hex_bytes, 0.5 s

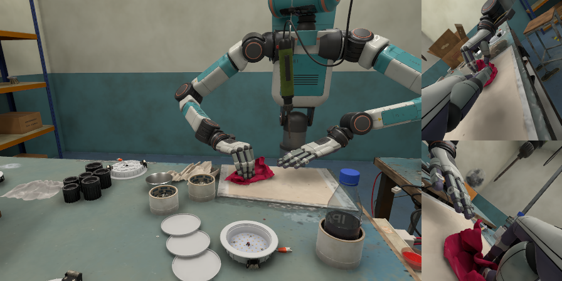R 119 341 751, 36 82 -45, 51 -57 -64, 0, tips 15 35 121, 20 49 119, 4 47 123, -13 48 120, -28 50 106. L 297 359 786, -23 97 -5, 95 24 18, 26, tips 56 -104 74, 26 -140 92, 5 -150 97, -18 -142 92, -40 -120 81. Camera 1148, 0 30 96, 100 1 0

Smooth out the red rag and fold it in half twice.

8038008008008007FFFFF8008008008008008008008008008008008008008008009985F8A1687481188BB8D8008008008008008007F3807811800800800800800800
